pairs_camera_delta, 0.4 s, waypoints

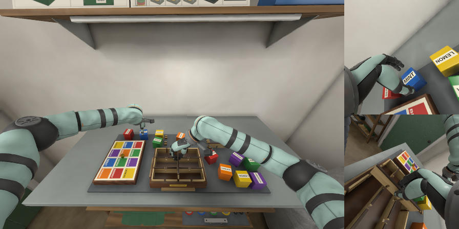R 25 193 513, -2 81 58, -100 -2 -1, 1, tips 13 32 105, 20 46 105, 5 45 106. L -175 89 686, 1 83 56, 19 55 -81, 57, tips 12 -4 105, 20 -75 105, 5 -74 105. Base. Camera 540, -1 -83 -56

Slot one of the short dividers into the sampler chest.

R: position x=+2 y=+8 z=+5 rotation rx=+0.1 ry=+0.1 rz=-0.2 grip=-1 thumb thumb_x=+0 thumb_y=+6 thumb_z=-2 index index_x=-1 index_y=-3 index_z=-1 middle middle_x=+0 middle_y=-4 middle_z=-2 | L: position x=+0 y=+0 z=+0 rotation rx=+0.3 ry=+0.4 rz=+0.5 grip=-1 thumb thumb_x=+0 thumb_y=+0 thumb_z=+0 index index_x=+0 index_y=-1 index_z=+0 middle middle_x=+0 middle_y=+0 middle_z=+0 | base forward=+0 left=+0 turn_left=+0.0
